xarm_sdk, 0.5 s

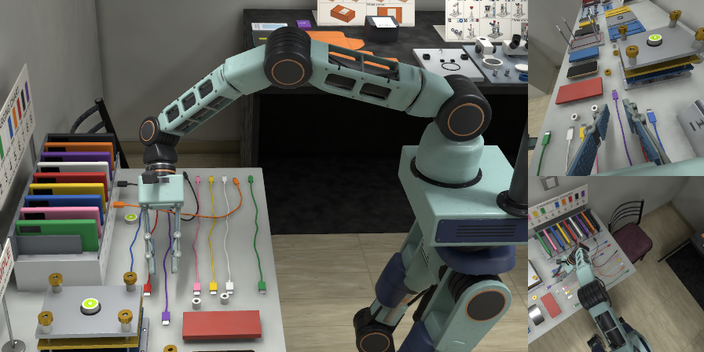R 626 93 81, -4 71 -70, 100 5 0, 32. Base. Camera 532 1285 1041, -8 -84 -53, -100 7 4
arm.set_servo_cartesian([625.7, 92.9, 81.4, 179.7, -45.3, 93.2])
arm.set_gripper_position(199)
base.move(0.0, 0.0, 0.0)

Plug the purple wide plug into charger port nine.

arm.set_servo_cartesian([620.9, 146.9, 41.4, 179.9, -45.3, 92.3])
arm.set_gripper_position(143)
